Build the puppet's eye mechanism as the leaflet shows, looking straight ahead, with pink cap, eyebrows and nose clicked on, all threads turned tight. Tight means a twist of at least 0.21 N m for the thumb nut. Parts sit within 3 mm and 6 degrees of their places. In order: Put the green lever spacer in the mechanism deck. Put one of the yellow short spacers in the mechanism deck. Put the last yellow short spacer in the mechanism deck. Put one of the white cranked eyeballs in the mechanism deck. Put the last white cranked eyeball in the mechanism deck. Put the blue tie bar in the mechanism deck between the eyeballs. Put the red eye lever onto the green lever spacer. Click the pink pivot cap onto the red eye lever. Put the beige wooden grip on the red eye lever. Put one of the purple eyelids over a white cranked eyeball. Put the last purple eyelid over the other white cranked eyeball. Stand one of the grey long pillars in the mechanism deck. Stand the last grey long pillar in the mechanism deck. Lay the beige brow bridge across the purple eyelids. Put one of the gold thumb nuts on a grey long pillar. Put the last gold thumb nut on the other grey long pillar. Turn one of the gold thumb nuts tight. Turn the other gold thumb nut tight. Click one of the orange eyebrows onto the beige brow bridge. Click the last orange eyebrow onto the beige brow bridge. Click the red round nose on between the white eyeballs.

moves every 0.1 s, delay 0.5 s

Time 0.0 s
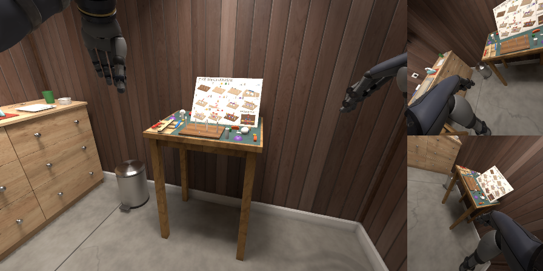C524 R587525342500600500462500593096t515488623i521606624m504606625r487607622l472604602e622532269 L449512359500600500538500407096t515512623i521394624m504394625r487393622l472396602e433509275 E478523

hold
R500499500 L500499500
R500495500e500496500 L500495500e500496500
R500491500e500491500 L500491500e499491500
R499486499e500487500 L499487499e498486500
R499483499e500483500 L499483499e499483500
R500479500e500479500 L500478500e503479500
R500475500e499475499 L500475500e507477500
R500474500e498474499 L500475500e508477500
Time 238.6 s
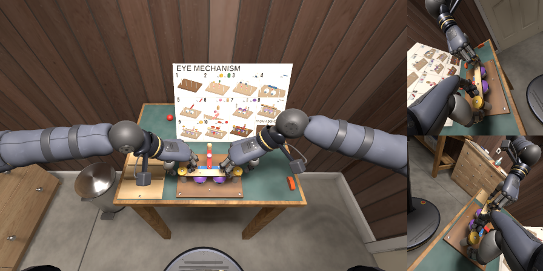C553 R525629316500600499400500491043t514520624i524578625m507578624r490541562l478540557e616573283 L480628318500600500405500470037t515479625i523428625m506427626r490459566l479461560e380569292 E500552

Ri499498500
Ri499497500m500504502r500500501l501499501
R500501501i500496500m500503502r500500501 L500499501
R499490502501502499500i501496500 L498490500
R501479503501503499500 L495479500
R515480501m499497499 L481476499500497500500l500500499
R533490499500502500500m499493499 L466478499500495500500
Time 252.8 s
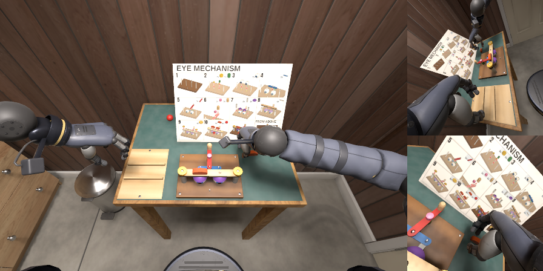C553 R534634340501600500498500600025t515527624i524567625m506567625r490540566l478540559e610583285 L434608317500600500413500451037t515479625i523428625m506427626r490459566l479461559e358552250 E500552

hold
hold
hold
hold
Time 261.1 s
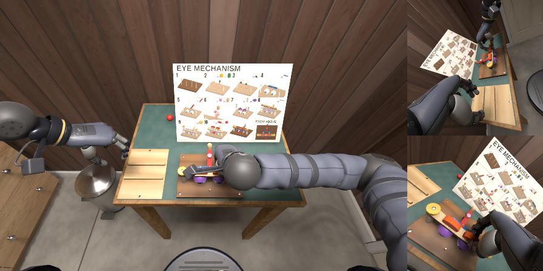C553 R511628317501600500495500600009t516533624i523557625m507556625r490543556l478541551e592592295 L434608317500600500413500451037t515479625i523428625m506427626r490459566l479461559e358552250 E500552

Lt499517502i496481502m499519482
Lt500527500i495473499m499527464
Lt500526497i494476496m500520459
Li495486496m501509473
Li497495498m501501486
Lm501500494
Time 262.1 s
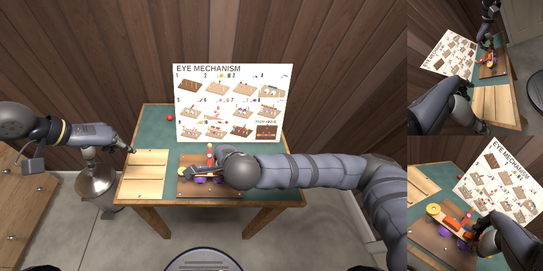C553 R511628318501600500495500600009t515533625i523557625m506556625r490543556l478541551e592592295 L434608317500600500413500451069t515511623i516397625m506457579r490459566l479461559e358552250 E500552

Rt500498500i500503500m500502500 L509482511509515501500t500488500i500507499
Rt500497500i500503500m500503500 L514495518514525501500t500488500i500508499
Rt500495500i500506500m500507500r500499501l500499501 L516507522516528501500t500487500i500510500
Rt500496499m500508500r500499502l501498503 L516514523516529501500t500487500i500512500
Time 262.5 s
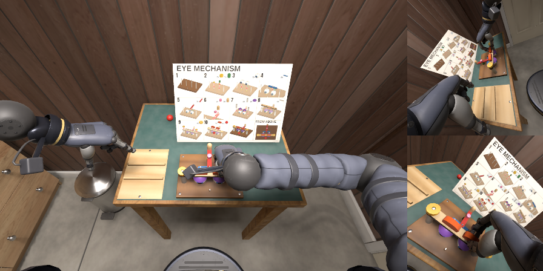C553 R511628317501600500495500600009t515532625i523558625m506556625r490543556l478541551e592592295 L434607317500600500413500451065t515508624i515401626m506456574r490459566l479461559e358552249 E500552

Rt500498499m500506500r500498506l500498505 L516518525516529502500t500490500i500512500
R501495500500499500500m500502500r500499504 L516520530517527502500t501491499i501510499m500500499r500500499
R503484500500498500500i500501500r500497504 L516522537515524501500t500502500i500502500m501500500
R511477500500494500500r500498503l501500502 L515523542512520501500t500499500i500504500m500500501e519516538
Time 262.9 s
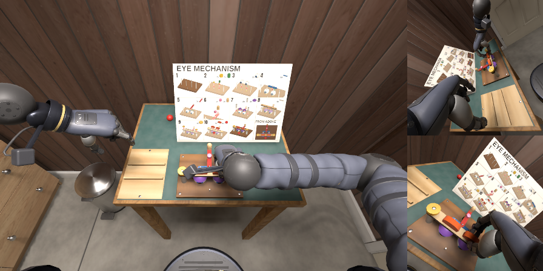C553 R511628318501600500495500600016t515530625i524561625m506560625r490543556l478541551e592592295 L439601323501599515403505475042t515492624i515414625m506456574r490459566l479461559e359552255 E500552

R528478500499485500500r500499503 L514524544508515501500t501480495i502522494m500500498r500500498l500500499e522515538
R542481499499477500500t500501500l501500502 L512523545506509501500t500497500i500503500m499500500r500500501l501500500e525515537
R549485497500473500500l500500502 L512522545503504500500t500504501i500494501r500500501e526516533
R550487496500472501500r500501501 L510521546i499487503l500500501e529515533
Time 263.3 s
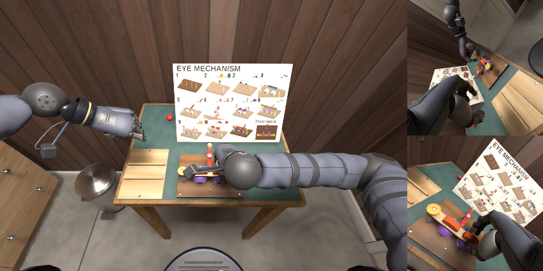C553 R511626318501600500494500600024t515527624i524566625m506566625r490541561l478539556e592592295 L446609336509593536401504517022t515479624i515427625m506456574r490459566l479461559e363558267 E500552

R549487497499471501500r500501501 L508521547501500500500m500500501
R547487499499472500500r500501501l500500501 L507522547t500501500
R545488500500473500500r500500501 L507521545
R543489500500475501500 L507521543
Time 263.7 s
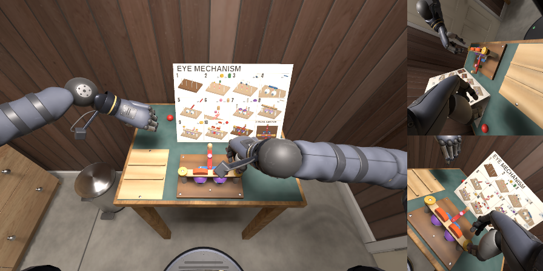C553 R524618317501600500469501595024t515527624i524566625m506566625r490539564l479539558e608581288 L452619355516589543407500536010t515471623i516437624m506457573r490460565l479461559e373565283 E500552

R538491499500479501500 L507519541
R530493499500483501500 L506519536
R516496499500490500500 L504517524
L501514512
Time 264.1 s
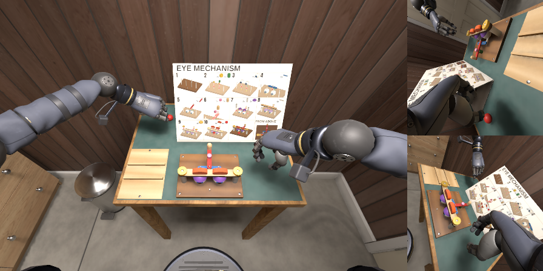C553 R544612316501600500433501574024t515528624i524566625m506566625r490540565l479539559e630563263 L456628376517589543407501537022t515479625i515427626m506457574r490459566l478461560e387572298 E500552

L498508504
hold
hold
hold
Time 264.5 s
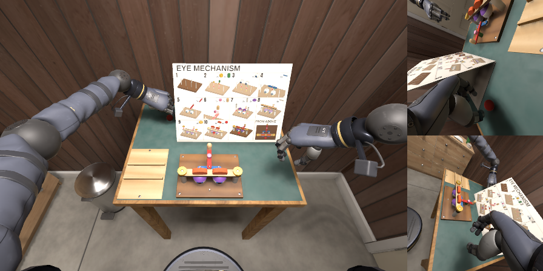C553 R559608315500600500415500553024t515528624i524566625m506566625r490540566l478539560e634554247 L460637391518589543407501537022t515479624i515427626m506457575r490459566l478461560e407576309 E500552

hold
L500501500
L501504500
L502509500
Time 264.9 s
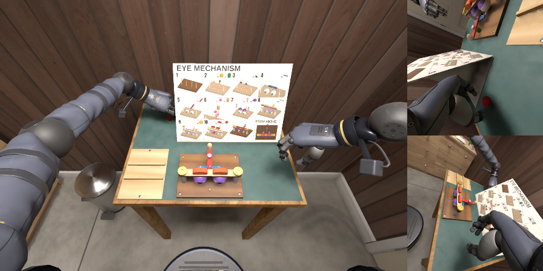C553 R559608315500600500415500552024t515528624i524566625m506566625r490540566l478539560e635553247 L460640393517589543407500536022t515479624i515427626m506457575r490459566l478461560e413578311 E500552

L502515500
L501518500
L500514500
L499508501
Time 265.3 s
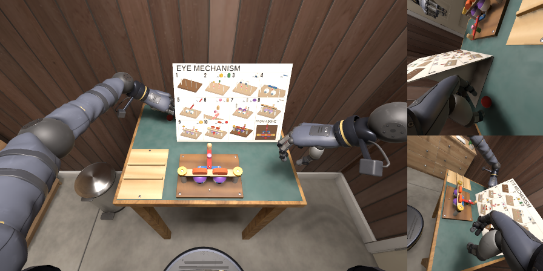C553 R559608315500600500415500552024t515528624i524566625m506566625r490540566l478539560e634553247 L460640393517589543407500536022t515479624i515427626m506457575r490459566l478461560e413578311 E500552

hold
hold
hold
Lt500494500i500506500
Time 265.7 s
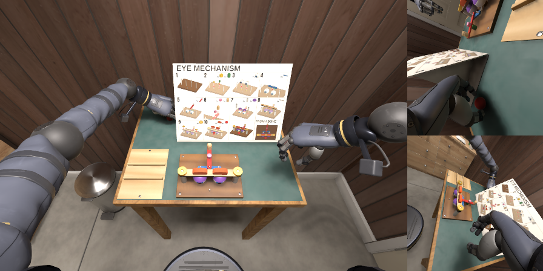C553 R559608315500600500415500552024t515528624i524566625m506566625r490540566l478539560e634553247 L460647393517589543407500536022t515479624i515427626m506457575r490459566l478461560e417580311 E500552

hold
R500500500 Li500506500
Lt500496500i500506500
Lt500497499i500505499m500500499
Lt501491498i501510497m500500497r500500498l501500498
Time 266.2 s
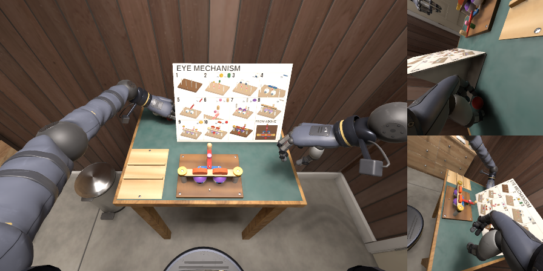C553 R559608315500600500415500552024t515528624i524566625m506566625r490540566l478539560e634553247 L460648394517589543407500536022t515479624i515427626m506457575r490459566l478461560e419581311 E500552

Lt501485496i502515495r500500497
Lt501484495m500500497l501500497
L500495499t501483495i502514496m500500497r500500497e495495500
L500485499m500500497r500500497l501500497e488491500
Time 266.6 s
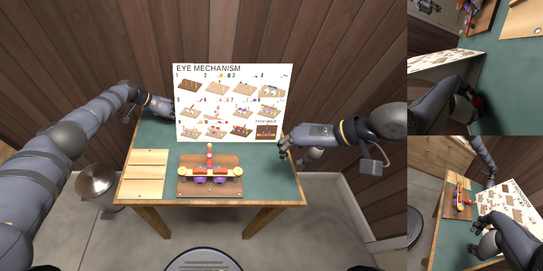C553 R559608315500600500415500552024t515528624i524566625m506566625r490540566l478539560e634553247 L460648394517589543407500536014t515474625i515433626m506457575r490459566l478461560e419581311 E500552

L499476494m500500497
L497471483m500500497r500500497l500500498
L494471471m500500497l500500498
L492477460
